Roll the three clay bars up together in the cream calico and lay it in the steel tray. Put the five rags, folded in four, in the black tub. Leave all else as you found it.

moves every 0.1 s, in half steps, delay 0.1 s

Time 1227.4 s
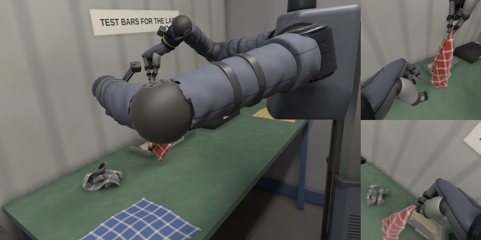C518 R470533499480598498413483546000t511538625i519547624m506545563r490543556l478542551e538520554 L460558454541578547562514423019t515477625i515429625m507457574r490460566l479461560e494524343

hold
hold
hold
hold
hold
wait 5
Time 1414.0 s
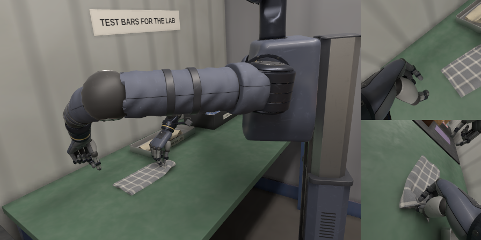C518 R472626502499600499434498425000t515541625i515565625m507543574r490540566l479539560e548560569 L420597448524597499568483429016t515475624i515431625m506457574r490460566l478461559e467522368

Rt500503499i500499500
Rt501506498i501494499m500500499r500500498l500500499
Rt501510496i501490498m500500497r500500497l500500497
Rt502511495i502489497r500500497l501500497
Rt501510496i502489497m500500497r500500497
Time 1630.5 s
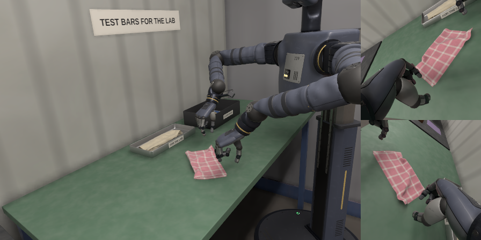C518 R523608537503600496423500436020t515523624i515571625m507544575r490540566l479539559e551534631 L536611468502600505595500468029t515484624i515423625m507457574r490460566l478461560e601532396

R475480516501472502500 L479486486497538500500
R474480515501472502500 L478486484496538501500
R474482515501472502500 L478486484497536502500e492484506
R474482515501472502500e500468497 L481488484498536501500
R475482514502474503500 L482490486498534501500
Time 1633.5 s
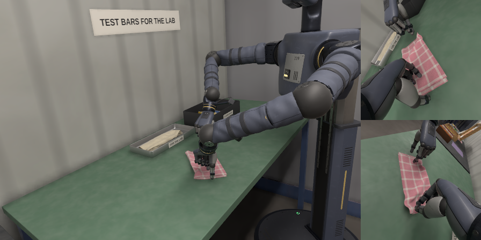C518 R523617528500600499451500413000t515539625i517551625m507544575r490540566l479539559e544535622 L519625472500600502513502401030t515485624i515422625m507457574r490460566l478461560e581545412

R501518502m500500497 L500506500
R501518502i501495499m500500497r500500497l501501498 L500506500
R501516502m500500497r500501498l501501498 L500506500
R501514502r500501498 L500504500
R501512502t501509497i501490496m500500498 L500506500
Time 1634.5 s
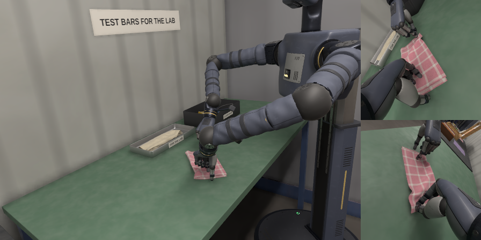C518 R524625528500600499451499413000t514540624i517549625m507544566r490542559l479540554e545540621 L519626473499600502513502401027t515482624i515424626m507457574r490460566l478461560e581546412

Ri502488495m500501498l500501498 L501508502t500496500i500507500
R500504500i502487495r500501499 L501508502i500506500
R501504502t502514495r500501499 L500508503t500496500i500507499
L501508504t500496500i501508499
R501502502 L501508504t500496500
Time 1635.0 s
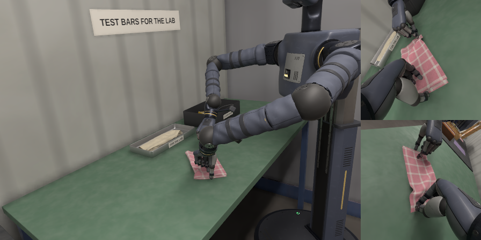C518 R524625529500600499451499413000t514541625i517550625m507545563r490543556l478542551e545541622 L519626474499600502513502401019t515477624i514430626m507457574r490460566l478461560e581546413

L500508507t500495500
R501502502 L500508507t500495500i500504500
R500502503 L502508509t500494500
Re498494497 L500508510t500493500i500503501
R498502501 L500508507t500493499i500504500
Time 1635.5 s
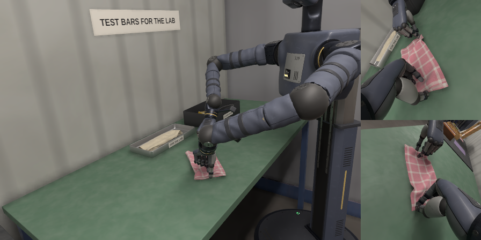C518 R525626529500600499451499413000t514540625i517550625m507545563r490543556l478542551e546541622 L518626475499600501514501401013t514475625i515438625m507457574r490460566l478461560e580546414

R500502500 L500508507t501492499i501504500
L500508507t501493499i501505500
R501502502
L502508503t500496500i500503500
Li500503500
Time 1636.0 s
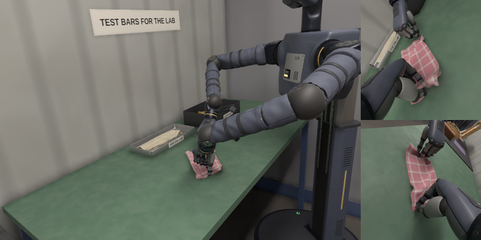C518 R525626530500600499451499413000t514541625i517550625m507545563r490543556l478542551e545541622 L518626477499600502514502401000t515466624i516445625m507457574r490460566l478461560e579546415

Lt500496500i500503500
Lt500494500i501503500
Li501504500
Lt500498499i501505499
Lt500496499i500504499
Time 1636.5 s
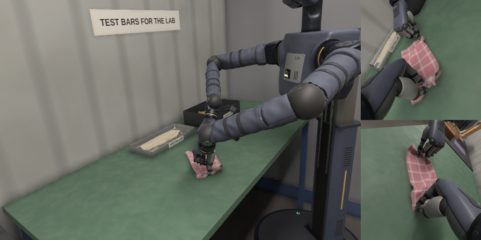C518 R525626530500600499451499413000t514541625i517550625m507545563r490543556l478542551e545541622 L518626478499600502514502401000t515465626i517447626m507457574r490460566l478461560e579546415

Lt500490497i500506498r500500499
Lt501485496i502510496m500500497r500500497l501500498
Lt501483495i502513495
L502508499m500500497r500500497l501499497
Lm500500497r500500497
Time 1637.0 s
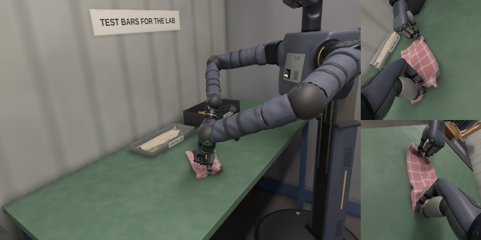C518 R525626530500600499451499413000t514541625i517550625m507545563r490543556l478542551e545541622 L518626478499600502514502401000t515464625i516448626m507457571r490460564l479461558e579546415

Lm500500497r500500497l501500498
R497500500 Li502513495m500500497r500500497l500500498
R498494501 L503502500i502512495m500500497r500500497l500500498
R498486501t502513496i502488495 L501496502m500500497l500500498
R498480501 L501490502i502512496m500500497r500499497l500499498
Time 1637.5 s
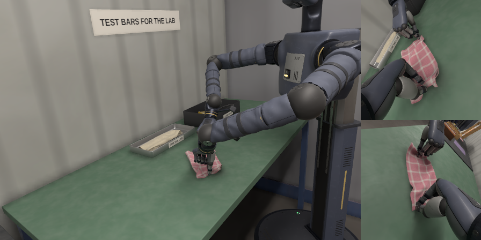C518 R525625530500600499451500413000t514540625i517550625m507545563r490543556l478542551e545540622 L518626478499600502513502401000t515463625i516448626m507456566r490460559l479460554e579546415

R500476503i502488495 L501486502t501486496l500499498
R498474507 L501486502m500499498e499488498
R496472511 L500486503r499499499l500499499e497486500
R492472516 L498486504m500499499l500499499e497488500
R490470520502500499500i502490497 L498486504r500498499
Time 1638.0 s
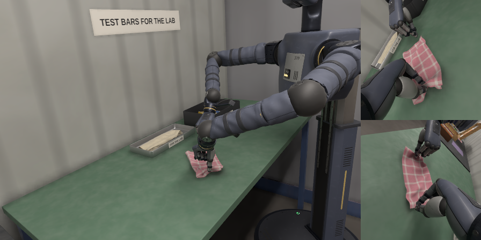C518 R524618532500600499451499413000t514541625i517550625m507545563r490543556l478542551e546536624 L518623478499600502514502401000t515463625i517448626m507456563r490459557l478459552e579543414

R487468522 L501486504
R485466524t502506498i501496499m500500501 L501484504
R484462529t501504498m500499503r500499502l501499502 L499478506
R481458534i500496498m500499504r500498504l501499503 L499470508
R477454540500498500500m500499504l501499503 L499462516502500499500
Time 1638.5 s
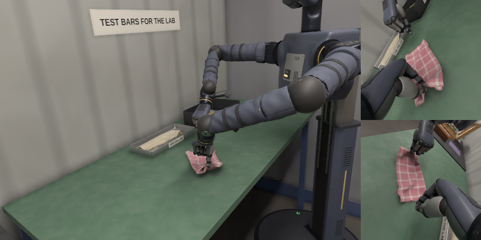C518 R520609539500600500451500413000t514541624i517551626m507544565r490542557l479541552e549527629 L518618480499600502513502401000t515463625i517448626m507455563r490457556l478458551e579541414

R474454542500496500500r500499503l500499502 L499456518
R474454542t501503499i500501500m500500503r500500503l500499503e528484531 L497456520503500500500e496474501
R476458541500498500500t501503499m500500504r500500504l500499503e530494533 L498460517
R479464536500498500500m500500504l500499503 L498466514
R485472526500498500500r500499502 L500474513
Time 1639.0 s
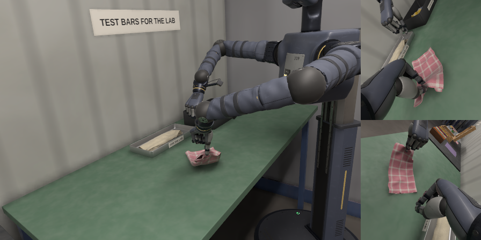C518 R513597550500600499453499412000t514538625i517550625m507544571r490541563l478539557e557521638 L517607484499600503514503401000t515463625i517448626m507455563r490457556l478458551e578535414

R494486512502498499500m500500502 L499488506
Rr500500501l501500501 L500496500
hold
R500500500
hold
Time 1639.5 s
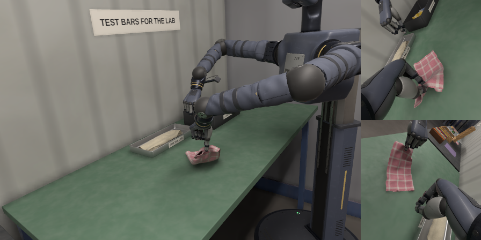C518 R512594552500600500454500411000t514538625i517550625m507544573r490541565l479539559e559520640 L517604485500600503513503401000t515463625i517448626m507455563r490457556l478458551e577533414

hold
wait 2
Ri500502501
L500500500
Ri501501500
R498500501t501505498i501497499m500500498r500500498l500501498 L500494503
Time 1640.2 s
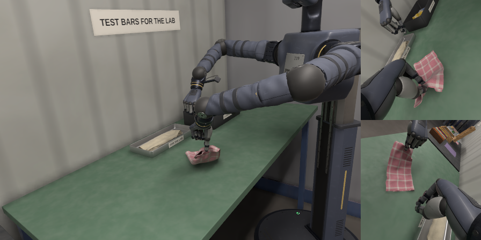C518 R512594552500600500454500411000t514539624i517551626m507544573r490541565l479539559e559520640 L517604485500600503514503401000t515463625i517448626m507455563r490457556l478458551e577533414

R498496504500498500500t501505498m500500497r500500497 L498478504
R498492507500496500500t501504499i500501500 L496460508501500502500
R497490510500496500500i500500499r500500499 L496448511
R497490510500496500500 L496442511500498503500
R497488510500494500500t501503499i500501500m500500501r500500501 L496436511e500458503
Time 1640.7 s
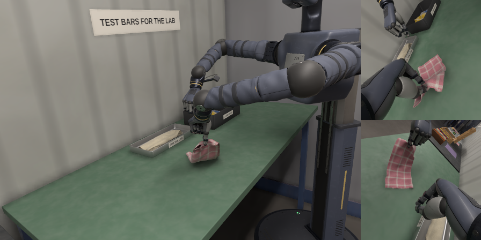C518 R511593554500600500456500410000t514539624i518550625m507544571r490541562l479540557e560520641 L516597487499600504514504401000t515463625i517448626m507455563r490457556l478458551e577530414

R497486512500494500500i500502500l500500501e508498507 L494434512
R495486514500494500500r500500501 L492432513500500500500
R494486512500494500500m500500501r500500501 L491430514500498503500
R497490512500492500500t500504499 L491436512
R494486512500492500500 L488436511500498503500
